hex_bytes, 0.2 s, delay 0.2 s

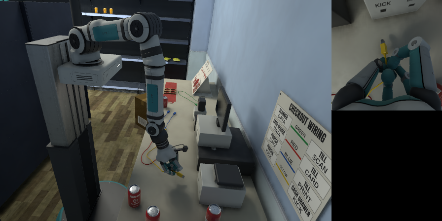R 76 708 717, 39 91 -16, -88 31 -37, 18, tips 0 23 112, 19 -10 106, 3 3 143, 15 -18 79, -7 -3 145. Base. Camera 760, 2 46 89, 100 -5 0

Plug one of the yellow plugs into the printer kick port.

7B78598917FA7F1807E2B800800800800800800800800800800800800800800800800800800
